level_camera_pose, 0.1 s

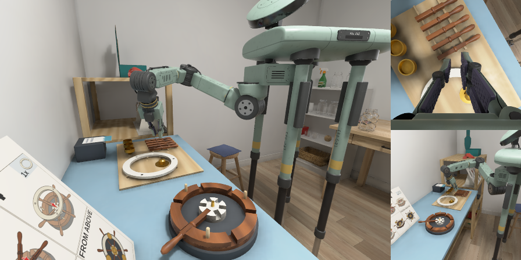R -167 225 753, 5 88 47, 99 -1 -10, 18. Base. Camera 1144, 0 28 96, 100 0 0
R458556438505588547599499490018 B500500500

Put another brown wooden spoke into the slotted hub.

R453556451518588543592500461018
